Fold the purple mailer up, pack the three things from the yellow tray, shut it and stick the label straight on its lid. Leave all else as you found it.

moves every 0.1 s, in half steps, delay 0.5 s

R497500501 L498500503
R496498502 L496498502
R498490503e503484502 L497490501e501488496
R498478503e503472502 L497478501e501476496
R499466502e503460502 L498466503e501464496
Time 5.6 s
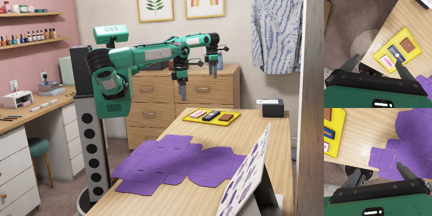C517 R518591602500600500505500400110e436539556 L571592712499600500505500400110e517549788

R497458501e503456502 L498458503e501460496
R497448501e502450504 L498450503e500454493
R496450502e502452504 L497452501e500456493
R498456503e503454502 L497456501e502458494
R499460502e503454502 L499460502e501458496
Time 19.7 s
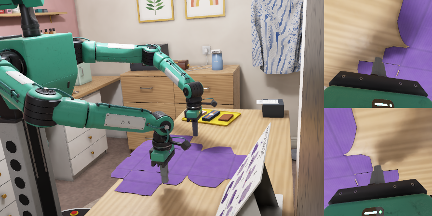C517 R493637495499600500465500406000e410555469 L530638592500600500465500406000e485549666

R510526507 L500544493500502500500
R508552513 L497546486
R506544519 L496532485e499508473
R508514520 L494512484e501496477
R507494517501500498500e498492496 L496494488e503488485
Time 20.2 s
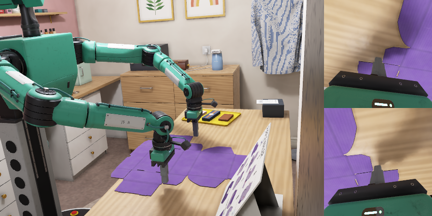C517 R493637495500600500465500406000e411555470 L530639592500600500465500406000e484551665

R507478517e495482489 L498478489
R510458524e500474490 L495458482497500501500
R509452526 L490452479
R503476507 L496476495
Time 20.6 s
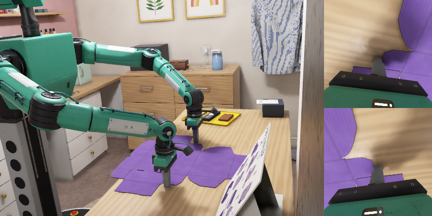C517 R495643497500600500464500407000e412559473 L529646589500600501465501407000e484553662

R494512484 L505514518
R493542478 L510542524
R497548491 L508548513
R502536508 L501536496
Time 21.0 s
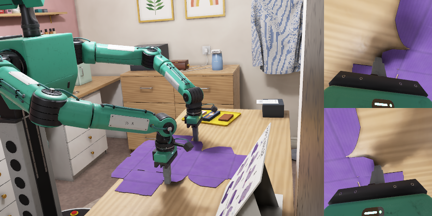C517 R495637498499600499464499407000e413554472 L529640588500600501465501406000e485549662

R507510515 L496510485
R507482517 L493482485e504480483
R506460519 L493462485e506468487
R513444534 L489446470e506462480
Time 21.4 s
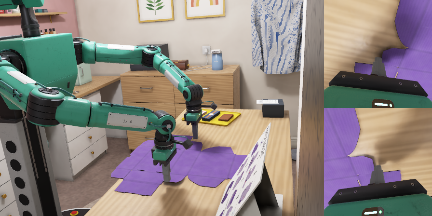C517 R494640496500600500465500406000e411558472 L529642590500600500465500406000e484553664

R520442548 L483442454
R527450567 L476452437
R530470576 L472472427
R532492580e535494537 L473492423
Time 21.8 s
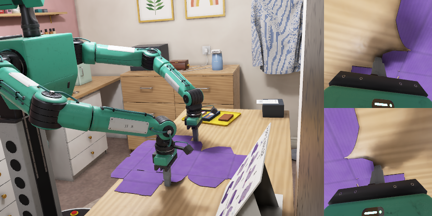C517 R495640498500600500465500406000e413556472 L529643588500600500465500406000e485550662

R530508576 L475508427e496502424
R523528562 L478528441
R516544540 L486542461
R509554523 L494554481
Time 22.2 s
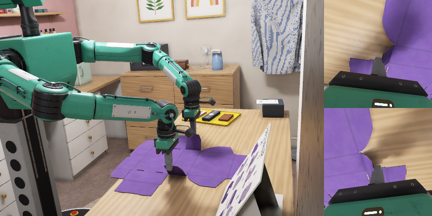C517 R499629508500600500465500406000e418552477 L525631578500600500465500406000e485546656

R503556509 L499558494
R501544498 L502546504
R501528498 L502528504
R499502494 L504502508
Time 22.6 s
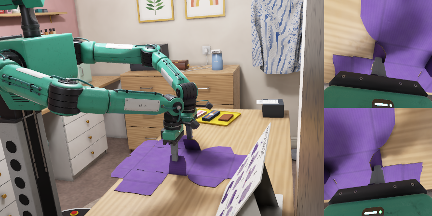C517 R504633522500600500465500406000e424555486 L519635563500600500465500406000e484549645

R495482489 L506482516
R488458468 L514458536e510462528
R481442446 L521444558e513452545
R473460423 L529462581e510466560
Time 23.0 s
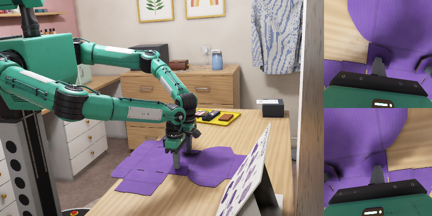C517 R505641523500600501465501406000e425560489 L519644563500600500465500406000e483554642

R463494416 L528494590e503486566
R447514436 L503516584e501494562
R430518468 L469518573
R410516501e432494436 L433518565
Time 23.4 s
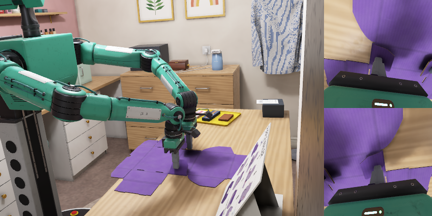C517 R502633517500600500465500406000e421555482 L522636569500600500465500406000e485548650

R397516516e428494438 L414518562
R393516521e429496444 L407518557
R399516523e435498453 L409518554
R403518525e438502460 L410520550
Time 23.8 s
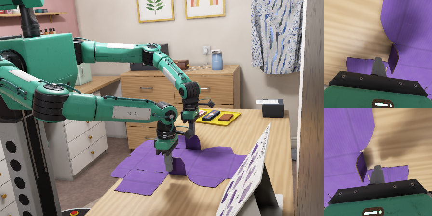C517 R493633504500600501465501406000e410554469 L523636585500600500465500406000e485546666

R400516528e438502462 L410520550
R398518532e439504465 L405520546
R405516532e446506472 L408518541
R441510522 L441512525
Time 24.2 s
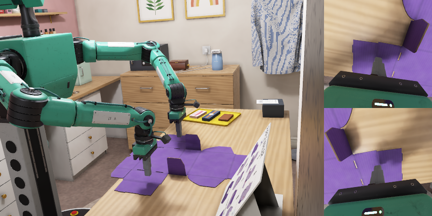C517 R472636506501600500465500406000e398553459 L505639597501600500465500406000e483545682

R480506508
L502506501501500503500
hold
hold
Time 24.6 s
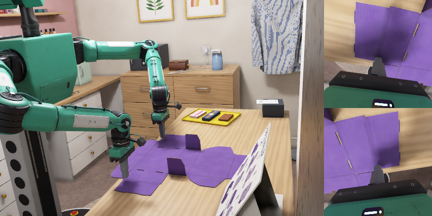C517 R450639512501600500465500406000e388554453 L485642607501600500465500406000e479545692

R503516507 L502518501
R504530512 L501530498
R506526516 L500526493
R510508517 L500508486
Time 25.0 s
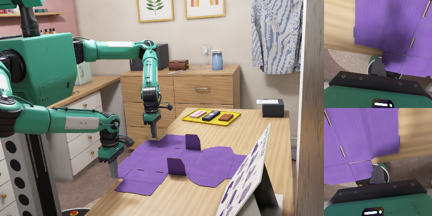C517 R445640514500600500465500407000e387554453 L480643609500600500465500406000e479546693

R510492514 L499496484
R508474510 L499480484
R509456518 L495460479
R509450526 L491452477
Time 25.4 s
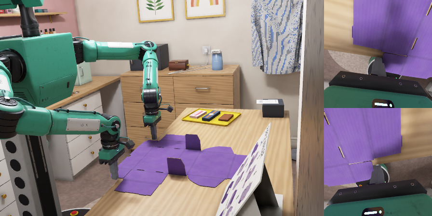C517 R445643516500600500465500406000e388556454 L480645609500600500465500406000e479547692

R503478507e485480487 L499478497
R494514484 L509514518e498496506
R493542478 L512542525
R497548491 L508548510
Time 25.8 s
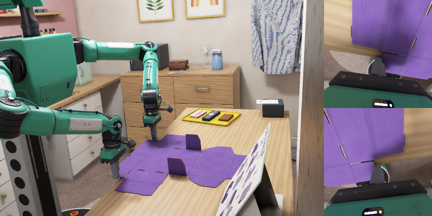C517 R446640516499600499464499407000e389555454 L480643607500600502465502406000e480546691

R503536507 L499536497
R509512516 L497512486
R510482517 L496484485
R509460518 L496462485
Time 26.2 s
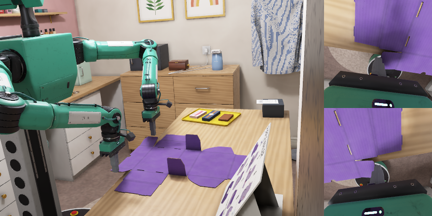C517 R446637515500600500465500406000e387553453 L480640609500600500465500406000e479545693

R514446532 L490446472
R519444547 L485444455e517472458
R526452564 L479454439e522474437
R532470573 L474470429
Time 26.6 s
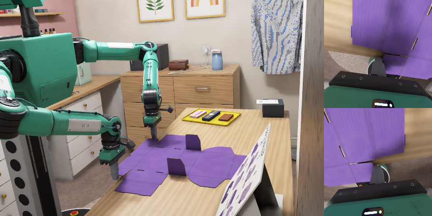C517 R446642516500600500464500407000e389555454 L480645608500600500465500406000e479547692

R534488577e553498536 L475490424
R530506576e548504536 L473508426
R524526563 L479528442
R518544544 L487544459
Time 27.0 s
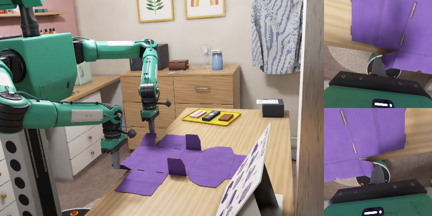C517 R448631523500600500465500406000e395552457 L477633601500600500465500406000e482542686

R510554521 L495554479
R503556507 L500556493
R502546501 L502546501
R500530500 L502530504e501508481
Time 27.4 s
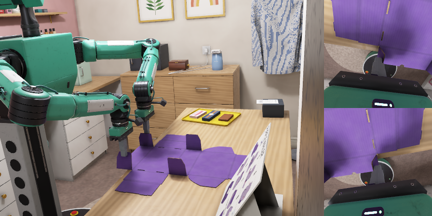C517 R454629538500600500465500406000e407553466 L472632586500600500465500406000e485544672

R499508497 L504508508
R498488492 L507490515
R495458472 L514464532
R485440448e449450443 L522442552
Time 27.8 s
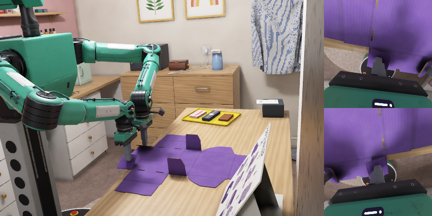C517 R456640542500600500465500406000e409560470 L470643581500600500465500406000e484551667

R473456423e429454434 L530456576
R468486410e413472433 L536486593
R472508403e412486441 L545508594
R483514401e416486449 L556514587
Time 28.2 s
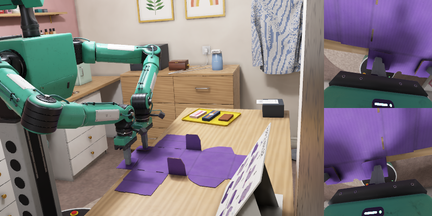C517 R455637540500600500465500406000e407558467 L471640584500600500465500406000e484548671

R506516400 L574516576
R529518398 L592518561
R544520401 L599520547
R550524406 L602524539e503500492
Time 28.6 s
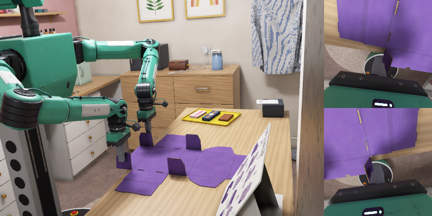C517 R449631524500600501465501406000e393551455 L477634600500600500465500406000e481542689

R553532413 L599532532e507506483
R551538426 L591538524e510510475
R533528455 L556528514
R514512483 L523512506
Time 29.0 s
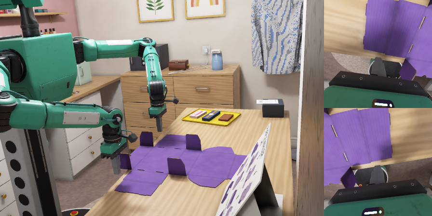C517 R451634503500600501465501406000e383550450 L493637614500600500465500406000e477543698

R502502501
L500502500
hold
hold
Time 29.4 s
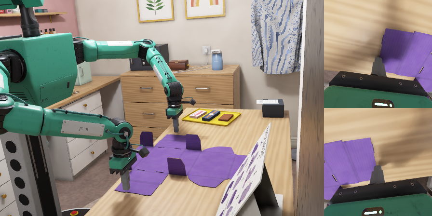C517 R461640486500600501465501407000e384552451 L512643620499600500465500406000e478545696

hold
R503502502 L503504499
R503504502
hold
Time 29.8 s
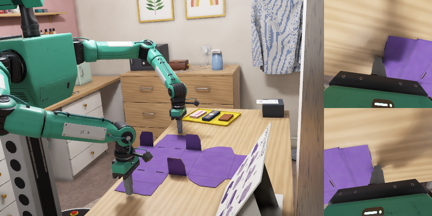C517 R462640485500600501465501406000e384552451 L513643620500600500465500406000e478545696

hold
hold
R504514505 L501518498
R504524508 L500528493
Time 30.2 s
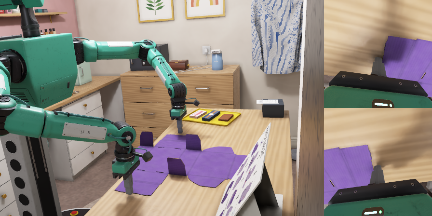C517 R462641485500600500465501406000e384552451 L513643620500600500465500406000e478545695

R507522515 L498524489
R507508517e503500502 L496510485
R507496515e501490498 L496500485
R506482512 L496486485
R507464517 L495468482
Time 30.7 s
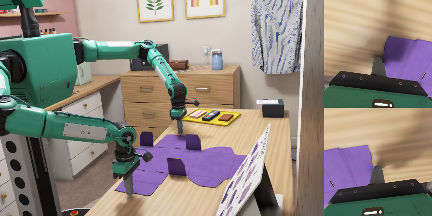C517 R462642486500600500465501406000e385554452 L513645620500600500465500406000e478546694

R510454524 L493456478
R513452534 L489452470
R515456535 L490458469
R506480512 L497480491e502484497
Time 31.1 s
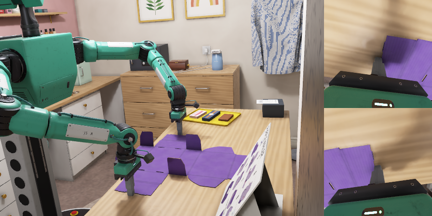C517 R463643487500600499464499407000e387552452 L512645619500600501465501406000e479546694

R495506482 L508508520e498490506
R489532470 L513532534497500501500
R491546477 L512546525
R496554488500500500500 L507556515
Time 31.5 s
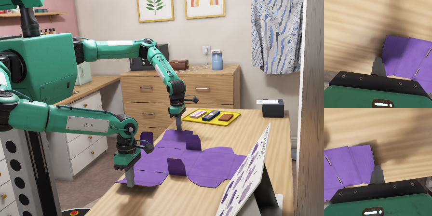C517 R464631490500600499464499407000e388548452 L511634615500600502465502406000e479542694

R501552498 L505554503
R505534511 L500536493
R507510515 L497512486
R509482516e499486497 L496484485
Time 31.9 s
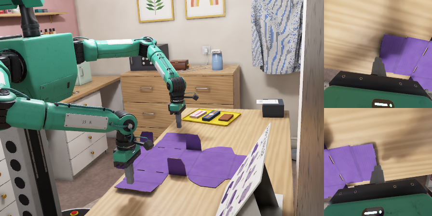C517 R462636486500600500465500406000e385550451 L512638619500600500465500406000e478543696

R509462518e499476494 L494462484
R513448531 L492446473
R518444544 L487444459e511470476
R526448561 L479450442e515470464
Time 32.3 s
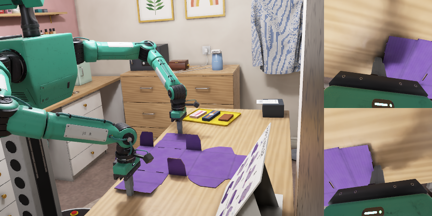C517 R463642487500600500465500406000e386554452 L512645619500600500465500406000e478547694

R529464574 L474464431e519480448
R532486583 L471486422e522488433
R531500578 L473500426e519500433
R517500539 L489502463e511500459
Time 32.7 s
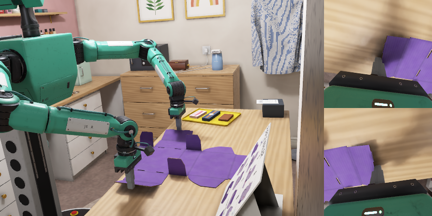C517 R464634490500600499464499407000e388549452 L511637615500600501465501406000e479542693

R498496489 L506498512
R478496444 L522496559
R470494424 L530494579
R476480432 L529480571
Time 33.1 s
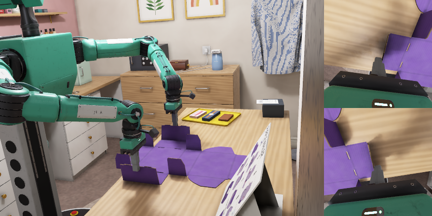C517 R470627506500600500465500406000e398548458 L505630599500600500465500406000e483540683

R482464466 L515466537e494474520
R470466518 L499472484e508474481
R453480565e481486489 L483486440
R443492587e489494495 L475496420
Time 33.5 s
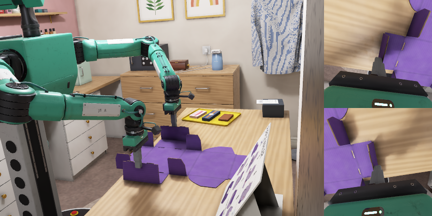C517 R467626498500600500464500407000e391547454 L508628608500600500465500406000e480539691

R446492592e497496498 L476498422500500500516
R449500596e506502502 L477508431
R450504601 L478516436500500500540
R454506602 L480524440500500500532
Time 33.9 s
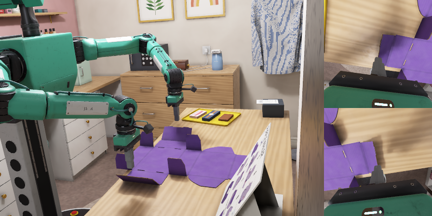C517 R461620497500600500465500406000e386544451 L509623608500600500465500406000e480536691

R459512595 L481534446500500500537
R465516578 L485542458
R471522560 L490550472499500502531e504522452
R477532545 L495564482e502524458
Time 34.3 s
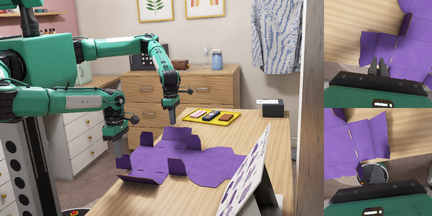C517 R449618516500600500465500406000e390544453 L503622592500600500465500406027e484537678

R483538532 L499570487
R491530516 L500550493
L501520498
R501504503
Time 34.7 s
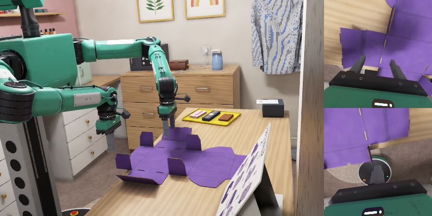C517 R440620534500600500465500406000e398548458 L499629582500600500465500406085e485542668

hold
hold
hold
R512514496 L504522501
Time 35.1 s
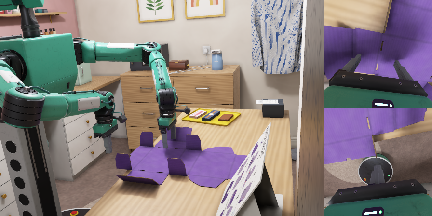C517 R437626540500600500465500406000e400552460 L498640579499600500465500406100e485547664

R519526494 L507542497
R516528494 L506546499
R514520497 L504534501
R517508497 L503528502
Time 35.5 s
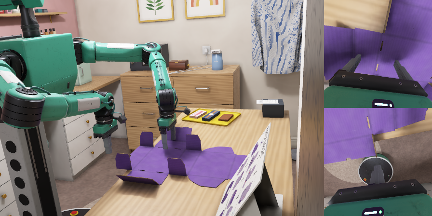C517 R437626540500600500465500406000e400552460 L498640579500600500465500406100e485547665

R526498494
R537482489e491478489
R542472485e492472490
R558470479e496472492 L503530502500502500500
